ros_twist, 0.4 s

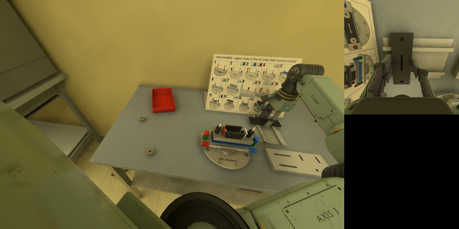R 828 -133 884, 0 0 -100, -91 -42 0, 47. Base. Head 33 45. Camera 224 44 1329, 59 39 -71, 55 -84 0

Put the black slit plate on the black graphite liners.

twist: {linear: {x: -0.007, y: 0.002, z: 0.031}, angular: {x: 0.00, y: 0.00, z: 0.00}}
gripper: {position: 0.038}
cmd_vel: {linear: {x: 0.000, y: 0.000}, angular: {z: 0.000}}
head: {pan: 0.00, tilt: 0.00}
